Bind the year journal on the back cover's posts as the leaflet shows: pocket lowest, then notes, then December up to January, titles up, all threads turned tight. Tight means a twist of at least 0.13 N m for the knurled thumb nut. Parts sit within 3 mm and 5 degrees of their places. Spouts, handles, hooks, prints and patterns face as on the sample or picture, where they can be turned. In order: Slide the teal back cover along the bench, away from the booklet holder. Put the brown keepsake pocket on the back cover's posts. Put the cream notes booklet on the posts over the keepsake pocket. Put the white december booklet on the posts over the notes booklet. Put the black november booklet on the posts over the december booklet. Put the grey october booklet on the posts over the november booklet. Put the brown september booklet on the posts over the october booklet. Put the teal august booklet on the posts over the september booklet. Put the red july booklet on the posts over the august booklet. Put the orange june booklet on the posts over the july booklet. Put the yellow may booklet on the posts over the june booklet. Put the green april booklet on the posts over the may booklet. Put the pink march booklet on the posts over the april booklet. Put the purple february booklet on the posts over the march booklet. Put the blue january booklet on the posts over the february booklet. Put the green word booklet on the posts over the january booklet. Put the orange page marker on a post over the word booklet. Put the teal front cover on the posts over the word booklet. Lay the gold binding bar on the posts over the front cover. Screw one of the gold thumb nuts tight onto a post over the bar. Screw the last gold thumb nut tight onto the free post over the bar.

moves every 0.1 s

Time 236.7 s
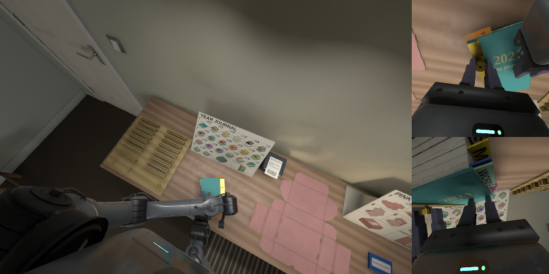C568 R499725261516558580402500520024e530645158 L522725248500600500418500558023e434649244 E529568

L500500500500558500500e503500516
L500500499500558500500
L500500499500558500500
L501500499500558500500
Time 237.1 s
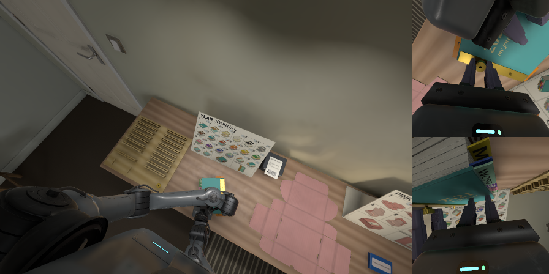C568 R499725261516558580402500520024e530645158 L522725248500600500494500600023e436649251 E529568

L501500499500557500500
L501500499500557500500
L501500499500557500500
L501500499500557500500
